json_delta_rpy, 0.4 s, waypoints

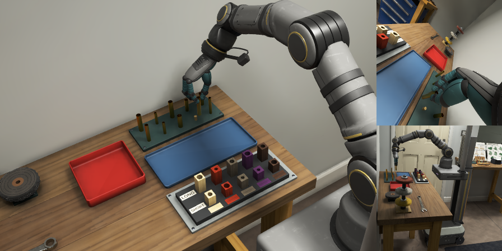R 573 73 933, 1 1 -100, 16 99 1, 5, tips 13 29 105, 20 47 105, 6 47 105. Base. Camera -251 511 1673, 67 -33 -67, -50 -86 -8

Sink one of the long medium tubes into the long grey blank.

{"arm": {"position": {"x": -160.2, "y": 25.2, "z": 34.6}, "rotation": {"roll": 1.0, "pitch": -0.8, "yaw": 19.2}, "grip": 0.01, "thumb": {"thumb_x": 0.2, "thumb_y": 2.2, "thumb_z": -0.6}, "index": {"index_x": -0.3, "index_y": -1.1, "index_z": -0.4}, "middle": {"middle_x": -0.1, "middle_y": -0.8, "middle_z": -0.7}}, "base": {"forward": -0.2, "left": 0.0, "turn_left": 0.0}}
